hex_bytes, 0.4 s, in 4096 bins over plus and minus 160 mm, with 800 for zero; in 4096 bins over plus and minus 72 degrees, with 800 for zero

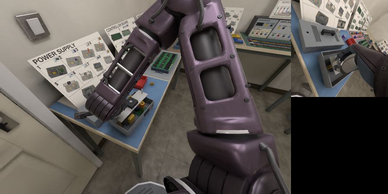R -117 376 264, 0 100 0, -7 0 100, 11, tips 13 27 104, 20 51 105, 5 51 105, -8 34 54, -18 33 49. Base. Head -31 46. Camera 483, 0 72 70, 100 0 0

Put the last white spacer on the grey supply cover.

80680A65B800800800FFF80681D7F47FE7DC8007FF7F17F78008007EC8078007EF800800800800800
